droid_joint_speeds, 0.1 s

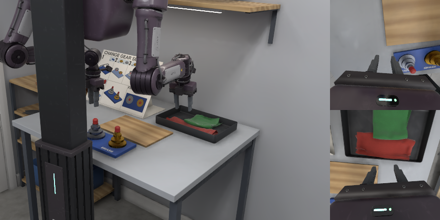R joints -15 5 -1 106 -17 -82 20, 403 -223 133, 15 -3 -99, -1 -100 3, 51. L joints -29 11 -9 117 -54 -83 44, 250 151 123, 0 0 -100, -39 -92 0, 34. Torso joints 945. Base. Camera -955 -791 674, 84 41 -36, 45 -89 5

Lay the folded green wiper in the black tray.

[-0.08, 0.15, -0.12, 0.06, 0.06, 0.18, 0.05, 0.18, 0.00, -0.02, 0.02, -0.01, -0.01, 0.00, -0.01, 0.69, 0.000, 0.000, 0.000, 0.00]
